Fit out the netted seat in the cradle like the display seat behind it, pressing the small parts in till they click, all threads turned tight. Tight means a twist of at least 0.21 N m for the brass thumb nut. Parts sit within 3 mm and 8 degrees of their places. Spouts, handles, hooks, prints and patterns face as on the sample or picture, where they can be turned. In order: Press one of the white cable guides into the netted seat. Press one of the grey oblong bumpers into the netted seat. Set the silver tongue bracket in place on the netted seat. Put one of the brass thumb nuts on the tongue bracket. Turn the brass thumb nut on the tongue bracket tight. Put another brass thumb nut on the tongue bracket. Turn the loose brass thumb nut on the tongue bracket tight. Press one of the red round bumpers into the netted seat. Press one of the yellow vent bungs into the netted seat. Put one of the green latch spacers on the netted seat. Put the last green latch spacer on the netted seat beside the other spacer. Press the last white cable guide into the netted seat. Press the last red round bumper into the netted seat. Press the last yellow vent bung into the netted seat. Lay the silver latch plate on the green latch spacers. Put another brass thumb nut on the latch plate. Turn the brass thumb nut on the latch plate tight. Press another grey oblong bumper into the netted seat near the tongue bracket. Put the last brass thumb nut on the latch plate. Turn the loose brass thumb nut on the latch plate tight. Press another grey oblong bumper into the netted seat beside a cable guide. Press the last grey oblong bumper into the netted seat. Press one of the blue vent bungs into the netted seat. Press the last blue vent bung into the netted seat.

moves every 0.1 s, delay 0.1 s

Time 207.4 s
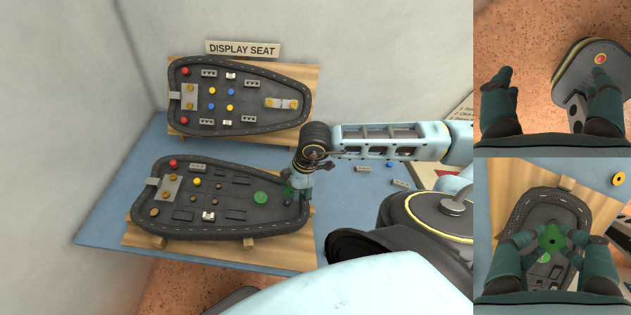C550 R541633326500600501520501402016t519485629i519517630m481518630r481483630e608555298 L427744197500600500554500584112t519566631i519434631m481434631r481566631e428615180 E471550

R500506499
hold
hold
hold
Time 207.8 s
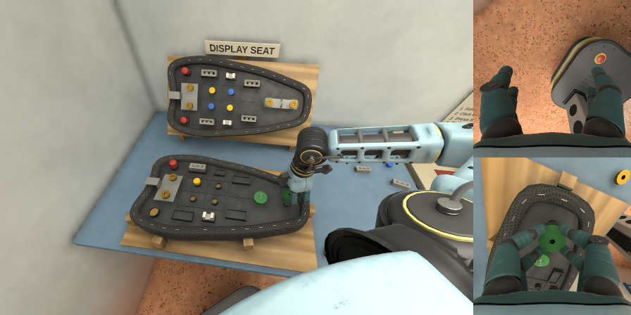C550 R541636326500600500521500402016t519485629i519517630m481518630r481483630e607555299 L427744197500600500554500584112t519566631i519434631m481434631r481566631e428615180 E471550

hold
Rt499515494m500471485r500529485
hold
hold
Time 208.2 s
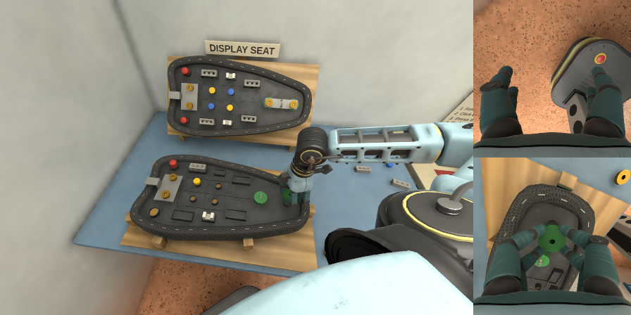C550 R541636326500600500521500402016t519485629i519517630m481518630r481483630e607555299 L427744197500600500554500584112t519566631i519434631m481434631r481566631e428615180 E471550

hold
R500500499
R500501499
R500503499
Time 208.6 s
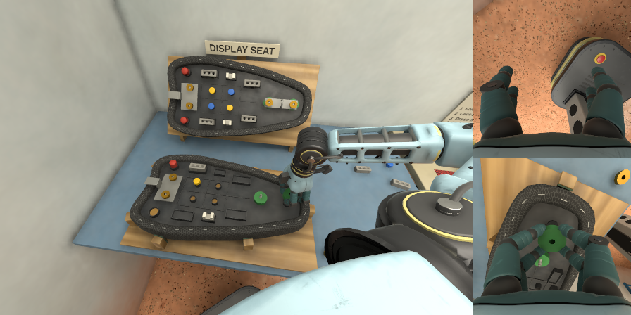C550 R541636326500600500521500402017t520484630i519517630m481517630r481483630e607555299 L427744197500600500554500584112t519566631i519434631m481434631r481566631e428615180 E471550

R500504499
R500505499
R500506499
R500506499
